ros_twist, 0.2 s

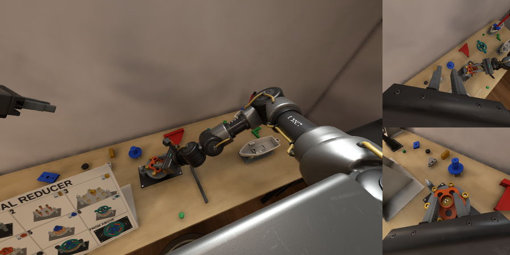R 493 -9 95, 45 63 -63, 82 -58 1, 34. L 598 252 415, 41 -49 -77, -77 -64 0, 23. Base. Camera 124 -28 711, 62 -23 -75, -35 -94 0

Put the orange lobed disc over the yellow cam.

right_twist: {linear: {x: -0.001, y: -0.001, z: -0.036}, angular: {x: 0.00, y: 0.00, z: 0.00}}
right_gripper: {position: 0.000}
left_twist: {linear: {x: 0.000, y: 0.000, z: 0.000}, angular: {x: 0.00, y: 0.00, z: 0.00}}
left_gripper: {position: 0.023}
cmd_vel: {linear: {x: 0.000, y: 0.000}, angular: {z: 0.00}}
